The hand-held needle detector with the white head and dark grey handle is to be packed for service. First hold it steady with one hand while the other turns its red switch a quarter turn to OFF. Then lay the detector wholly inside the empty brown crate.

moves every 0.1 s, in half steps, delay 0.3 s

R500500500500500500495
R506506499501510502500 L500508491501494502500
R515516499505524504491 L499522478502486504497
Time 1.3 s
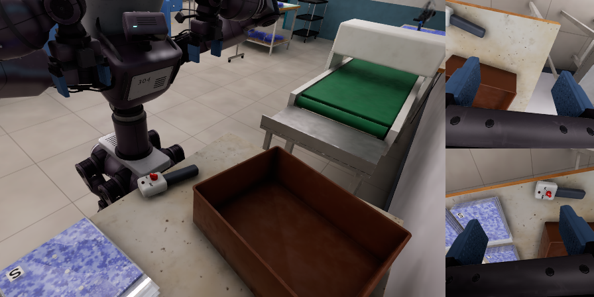C536 R420575401500600500564500577094e342560386 L492569464500600500564500577094e546539530

R526528498507538505500 L499536464506478506500
R533534498508550507493 L500546453506474508500
R535538497511558508500 L498552449505470509500
R538538498513558507495 L495554448503468510497
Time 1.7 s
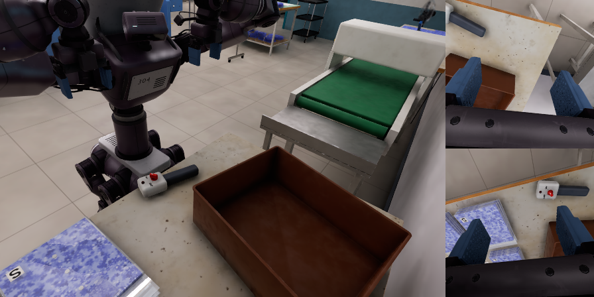C536 R423578401498600503575500567085e344560385 L492573460498600502557500582091e545540526

R536540499514558504500 L496554450503468510500
R537540501514558504496 L498554449503468510500
R537540501513558502500 L496556450503468510500
R538540500512558501495 L497556452503468510496e497524468
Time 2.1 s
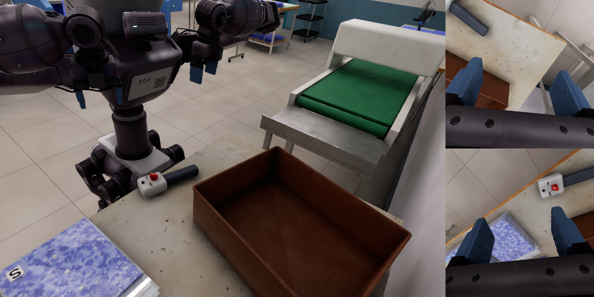C536 R429585400495599511593500537075e348560384 L491582451491600504540500591088e545544520

R537542501513558500500 L495558453501468511500e496522471
R535542502514558497496 L493558454501468511500e498528471
R535542502514558497500 L492560455498468510500e501534472
R536544499513558495495 L494560455498468510497e499534473
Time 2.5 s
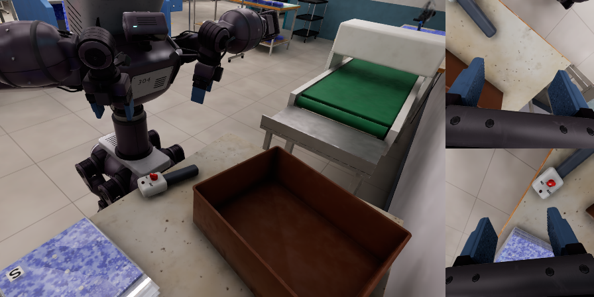C536 R437593400501598521600500496066e352560382 L491594441484599504519499598084e545549513

R534544500512560493500 L494562458498468510500e499532478
R533542503511560492495 L493562461498468510500
R532544501511558492500 L491564462497468511500
R534546500510558493496 L492566464497468511497
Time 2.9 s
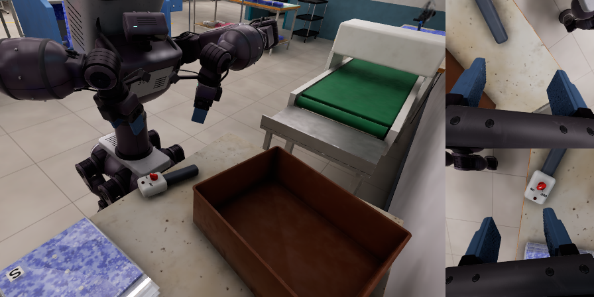C536 R444602400513595528590500457057e353561381 L489606432476597499496500600081e545555507

R530548502509558491500 L491566466497468511500
R529546503508558489500 L489566470497468511500
R526548502507558487500 L488568473496468509500e499532485
R526550502507558487500 L489570474496468509500e500530487
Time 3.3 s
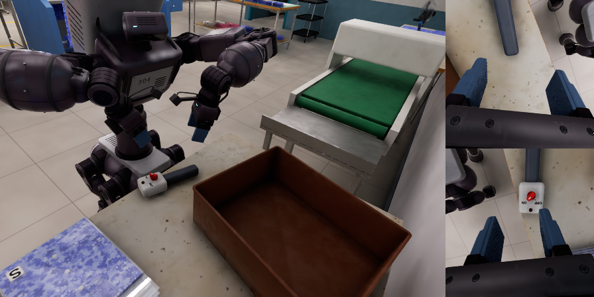C536 R451612401531592524561500421048e352562381 L487621423469595491471500596078e545565502

R520544503505552488500 L490562481496472509500e499526489
R514534501502542490500 L491550487495478507500
R508520502501528493500 L494530494496486505500
hold
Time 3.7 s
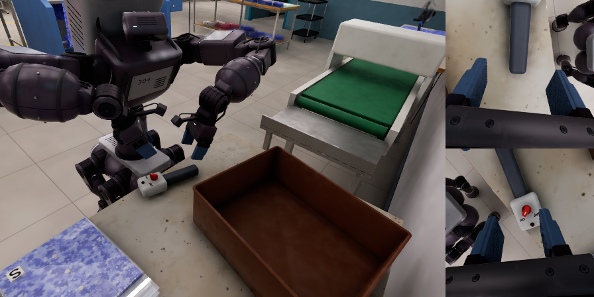C536 R456622401546588513526500404048e352563381 L484635418466592482451499587078e544572499

L499504498
hold
hold
R501512497500512500486 L499520503
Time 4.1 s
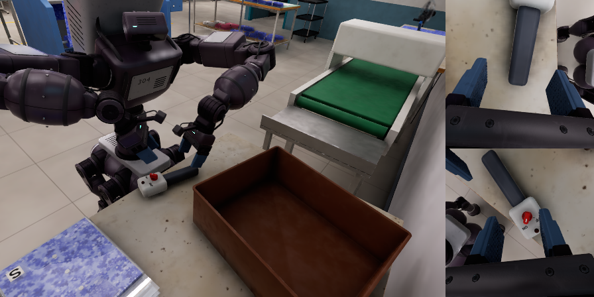C536 R457625401550586507514500401048e353564380 L484639417465591478446500584078e544573498

R502526495500524500500 L497542504499498498500
R501538493500530500500 L496568505
R501538493500532500500e522496491 L496574502499498498478
R499540494500534500500e526492493 L499560503500500500500
R502538495500534500500e530492493 L501534502500500500460
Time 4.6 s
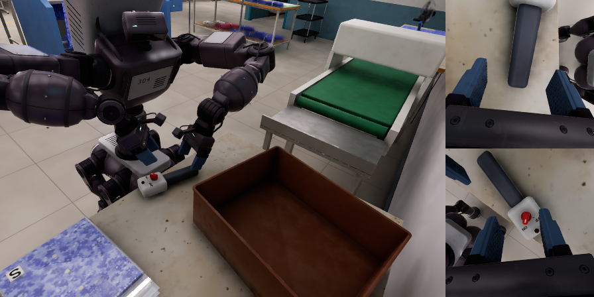C536 R457627401551586503507500400048e354564380 L483642418466591478445500584078e544575498

R499546498500524500500e534496491 L501514502500500500460
R499550498498512501490e534496491 L498506501500500500460
R501544497e526498493 L500502500500500500460
R501532497e520498496
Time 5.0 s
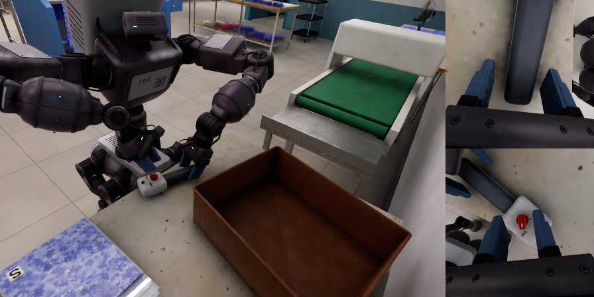C536 R458636400550586491481500402034e360563378 L483654418466591477445500583047e544582496

hold
hold
R500502500
R500500500500500500476
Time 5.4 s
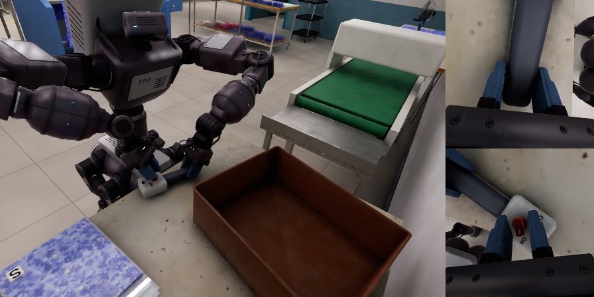C536 R458644399549586489479499402024e364562377 L483654418466591477445501583036e544582496

R500500500
hold
hold
L500502500
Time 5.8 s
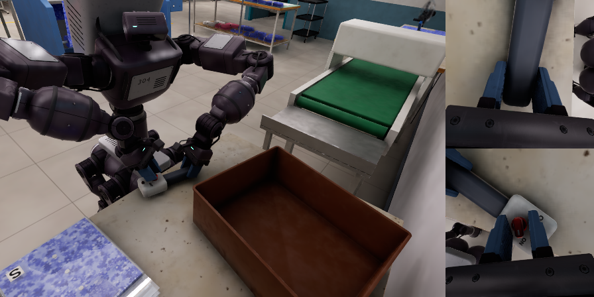C536 R457644399549586489479499402024e365562377 L483654418466591477445500583036e544582496

hold
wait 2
R500500496502490499500
R500500496502476499500
R499500498502460499500
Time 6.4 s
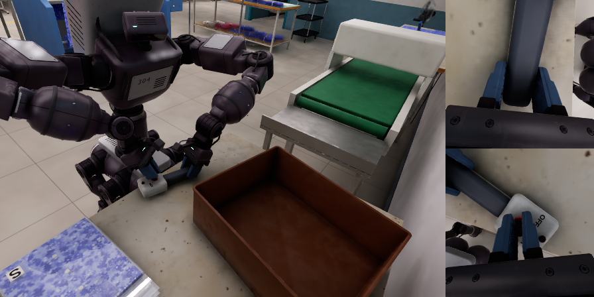C536 R457644400550586489480499402010e365562377 L483654418466591477445500583036e544582496

R499500498502450499500
R499500498502448499500
R501498497500448500500
R501498497500448500500
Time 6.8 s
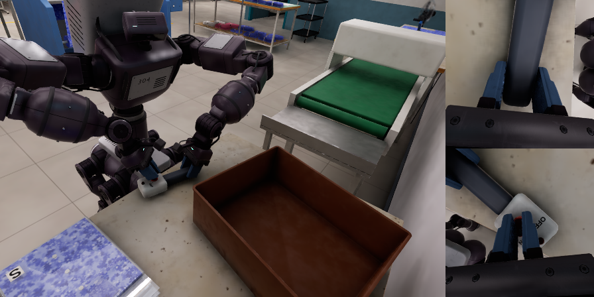C536 R457644400551586499499500400010e362562378 L483654418467591477444500583036e544582496

R501498497500448500500
R499498498499446498500
R500498500499444498500
R500498500500444500500
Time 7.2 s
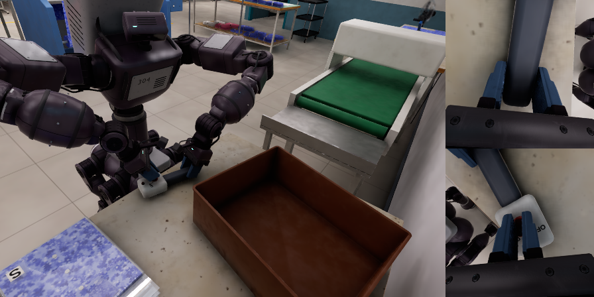C536 R457644399548586516530501405010e362562378 L483654418467591477444500583036e544582496

R501498497500444500500
R501498497499444498500
R501498497499444498500e538496495
R502498499500444500500
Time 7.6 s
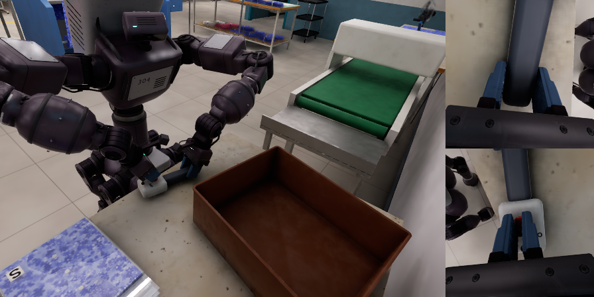C536 R457644400537586534567501426010e366562377 L483654418467591477444500583036e544582496

R502498499500444500500
R501500497500452500500
R501500497500462500514
R501498497500476500500
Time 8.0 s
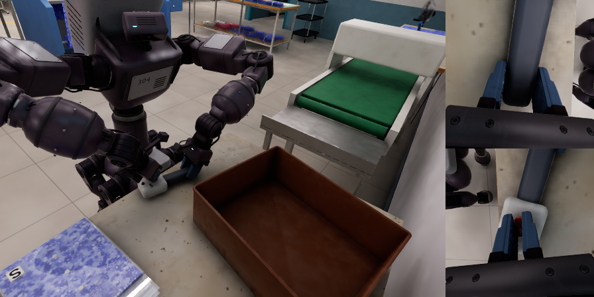C536 R457644400522586546590500457010e374562376 L483654418466591477444500583036e544582496

hold
hold
hold
hold
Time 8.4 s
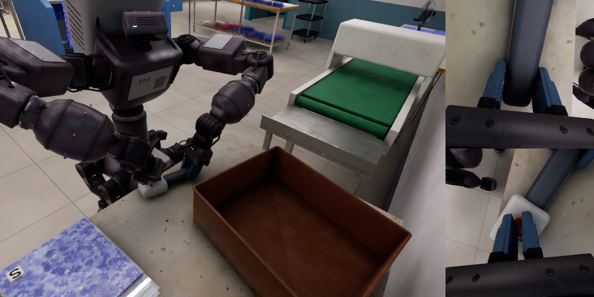C536 R457644400511586550598500479010e378562376 L483654418466591477444500583036e544582496

R500500500500500500512
R500478500
R500450500
R500448500
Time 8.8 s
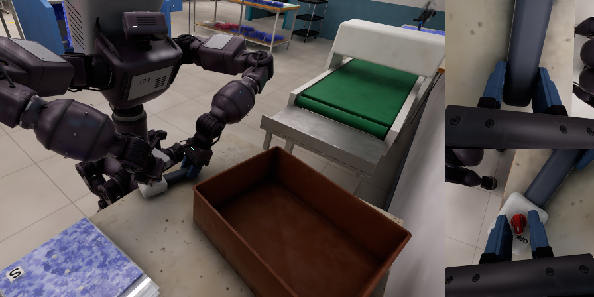C536 R457644399511586550598500479024e378562376 L483654418466591477445500583036e544582496

R498474501
R500496500
hold
hold
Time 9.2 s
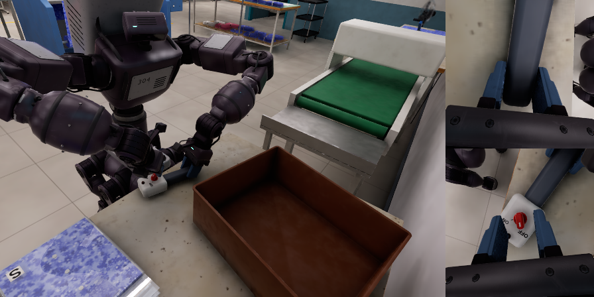C536 R457637399511586550598500479036e375560377 L483654418466591477445500583036e544582496

R482478487 L500490500
R461458473 L500476500
R443442460 L499450498
R435438458498498501500 L501430497498498501500e501458511
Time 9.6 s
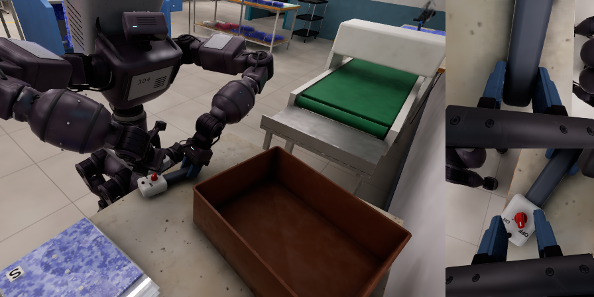C536 R457636399511586550598500479036e375560377 L483654418466591477445500583036e544582496

R431438455 L509412495499488503500e501442515
R430440453 L514396492499474503500
R429442452500500500500 L522390486499466503500
R429444452 L533392480498464501500e496432522
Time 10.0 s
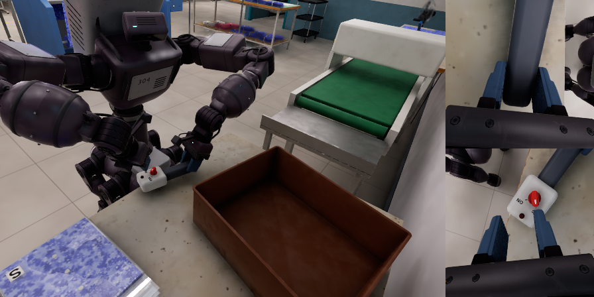C536 R447626393511586550598500479036e361560379 L483646418467592477445501583036e544577497

R435450455 L551404473501464502500e483414518
R444458462 L564414466498462501500e468396517
R455466470 L577428457498462501500e464410510
R466474479 L587444454498462501500e467434502
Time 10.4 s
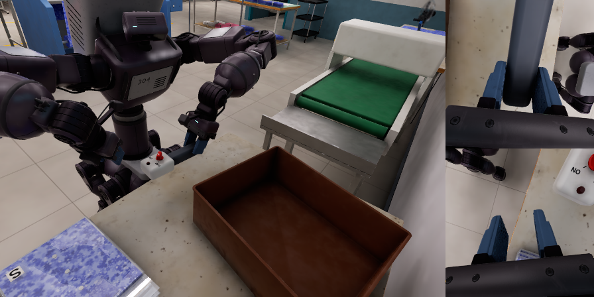C536 R433614383511586550598500479036e346565383 L488625416472592471428500570036e544563501

R484488486 L597464448498464501500e473460492
L601474447498464501500e475474486
L599482447498462501500e473486476
L599488447497462499500e472496469
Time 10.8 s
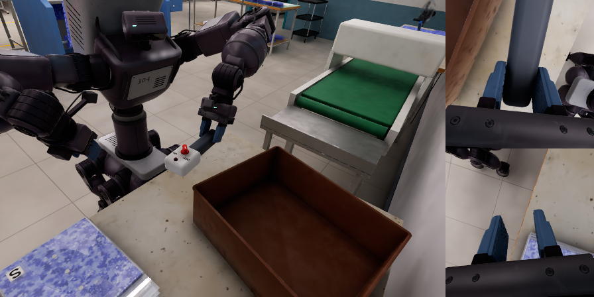C536 R423607377511586550598500479036e339568386 L502611408480592465413500549036e537546503

L601502447497464499500e474510459
R502502499 L602512446497464499500e476522454
L601520447498462501500e474534446
L597522448497462499500e471544441
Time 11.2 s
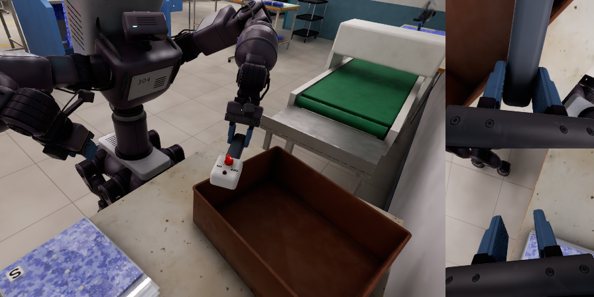C536 R422606376511586550598500479036e338568386 L525607396491591461402500521036e530543496

L588526453499466498500e470558439
L580532460499470498500e474568442
L564532466498476501500e475570450
L546528476497482499500
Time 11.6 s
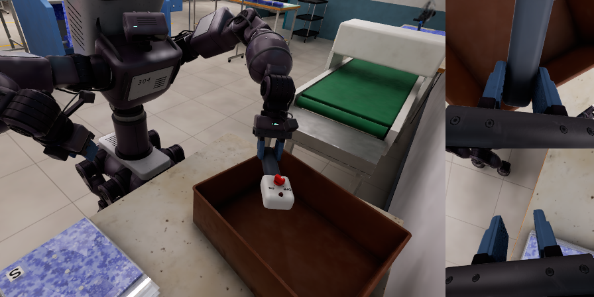C536 R422606376511586550598500479036e338568386 L545611385502591460400500495036e525552485

L525516487499490498500
hold
hold
hold
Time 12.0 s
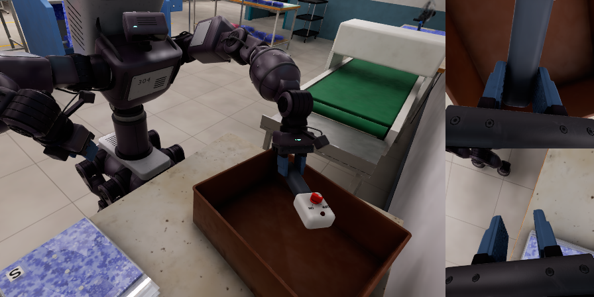C536 R423606376511586550598500479036e338568386 L556616379507591460402499480036e521562478

hold
L500500500497500499500
hold
hold
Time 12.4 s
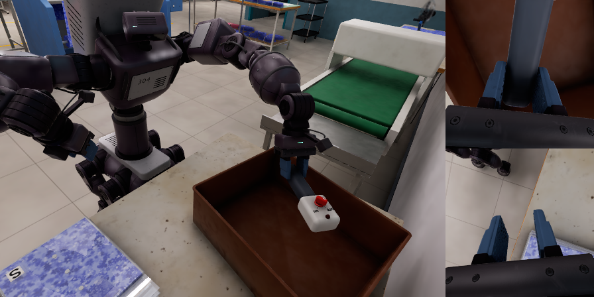C536 R422606376511586550598500479036e338568386 L557617379509592461402500478036e521564477

L499500498
hold
hold
hold
